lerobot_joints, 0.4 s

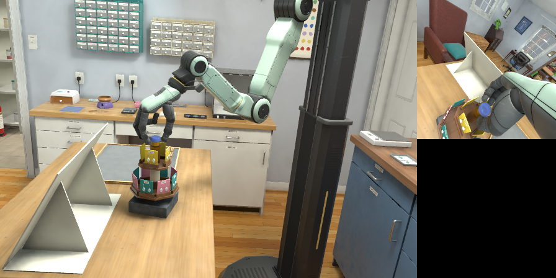R joints -29 17 110 -12 -92 15, 590 254 249, 0 -1 -100, 98 18 0, 37, tips 19 28 148, 30 84 150, 8 84 150, -13 49 80. Torso joints 829. Base. Camera 639 1330 601, -19 -93 -31, -98 18 6
{"j1.pos": -28.9, "j2.pos": 16.6, "j3.pos": 110.3, "j4.pos": -11.6, "j5.pos": -91.6, "j6.pos": 14.5, "grip.pos": 32, "thumb_x.pos": 19.5, "thumb_y.pos": 28.1, "thumb_z.pos": 148.5, "index_x.pos": 30.4, "index_y.pos": 84.4, "index_z.pos": 150.0, "middle_x.pos": 8.4, "middle_y.pos": 84.4, "middle_z.pos": 150.1, "ring_x.pos": -13.3, "ring_y.pos": 48.6, "ring_z.pos": 79.5, "t1.pos": 828.6, "forward.pos": 0.0, "left.pos": 0.0, "turn_left.pos": 0.0}

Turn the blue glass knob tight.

{"j1.pos": -19.3, "j2.pos": 18.6, "j3.pos": 107.1, "j4.pos": 15.7, "j5.pos": -92.0, "j6.pos": -21.4, "grip.pos": 33, "thumb_x.pos": 19.4, "thumb_y.pos": 28.2, "thumb_z.pos": 148.5, "index_x.pos": 30.4, "index_y.pos": 84.5, "index_z.pos": 150.0, "middle_x.pos": 8.3, "middle_y.pos": 84.6, "middle_z.pos": 150.1, "ring_x.pos": -13.3, "ring_y.pos": 48.6, "ring_z.pos": 79.6, "t1.pos": 828.7, "forward.pos": 0.0, "left.pos": 0.0, "turn_left.pos": 0.0}
